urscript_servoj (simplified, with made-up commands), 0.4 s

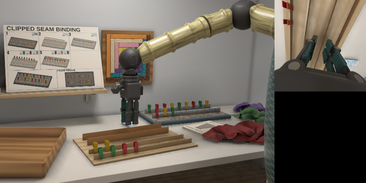R joints 107 4 65 89 108 67 -10, 703 202 878, 1 -1 -100, 100 -3 1, 28. Torso joints 602. Base. Camera -306 699 1200, 87 -46 -19, -46 -89 2
servoj([1.8630, 0.0724, 1.1292, 1.5616, 1.8833, 1.1771, -0.1767])
rq_move(191)
set_torso([0.602])
set_base([0.000, 0.000, 0.0000])

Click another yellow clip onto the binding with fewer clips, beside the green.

servoj([1.8472, -0.0828, 1.1589, 1.5101, 1.8908, 1.1758, -0.0856])
set_base([0.000, 0.000, 0.0001])
